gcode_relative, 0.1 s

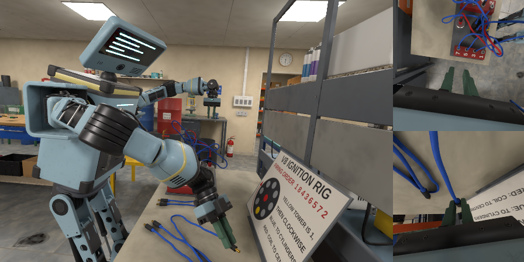R 589 -359 62, 51 -44 -74, 66 75 1, 13. L 516 401 351, -1 -26 -96, -100 7 -1, 21. Base. Camera 512 -855 455, -7 98 -16, 100 8 5

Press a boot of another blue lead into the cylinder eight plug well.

T1 G91 G1 X-4.0 Y2.7 Z12.2 A2.1 B2.6 C-0.4 S0.3
